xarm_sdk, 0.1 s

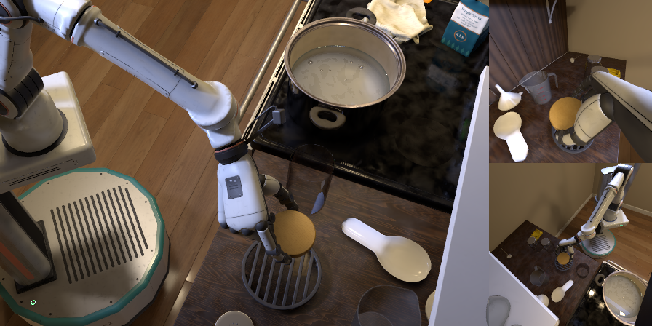R 506 -589 1075, 50 -31 -81, -54 -84 0, 63, tips 21 10 177, 21 125 178, 9 64 89, -14 60 80, -31 59 72. Camera 245 -961 2039, 21 49 -85, 92 -39 1
arm.set_servo_cartesian([505.7, -589.1, 1074.7, -179.7, -36.3, -32.6])
arm.set_gripper_position(394)
arm.move_thumb(21.0, 10.1, 176.9)
arm.move_index(20.8, 125.1, 178.3)
arm.move_middle(9.4, 64.2, 89.3)
arm.move_ring(-14.4, 60.1, 80.0)
arm.move_little(-31.2, 59.4, 72.2)

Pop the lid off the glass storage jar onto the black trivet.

arm.set_servo_cartesian([496.6, -600.4, 1021.7, -180.3, -36.7, -39.3])
arm.set_gripper_position(298)
arm.move_thumb(22.2, 30.5, 175.9)
arm.move_index(22.2, 104.3, 178.2)
arm.move_ring(-14.8, 60.5, 79.9)
arm.move_little(-30.5, 59.0, 72.1)
